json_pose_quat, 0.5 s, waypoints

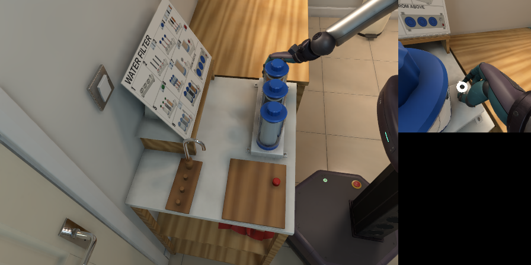R 451 -280 65, 34 33 -88, 70 -71 0, 16, tips 14 25 124, 15 66 125, 7 45 63, -10 43 56, -22 42 51. Base. Camera 484 546 868, 19 -54 -82, -98 -20 -9
{"arm": {"position": [0.451, -0.280, 0.065], "rotation": [0.090, -0.898, -0.367, -0.225], "gripper": 0.016, "thumb": [0.014, 0.025, 0.124], "index": [0.015, 0.066, 0.125], "middle": [0.007, 0.045, 0.063], "ring": [-0.010, 0.043, 0.056], "little": [-0.022, 0.042, 0.051]}, "base": [0.000, 0.000, 0.000]}

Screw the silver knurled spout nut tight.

{"arm": {"position": [0.451, -0.278, 0.065], "rotation": [0.094, -0.894, -0.377, -0.224], "gripper": 0.026, "thumb": [0.015, 0.019, 0.124], "index": [0.015, 0.076, 0.125], "middle": [0.007, 0.044, 0.070], "ring": [-0.010, 0.041, 0.061], "little": [-0.022, 0.041, 0.054]}}
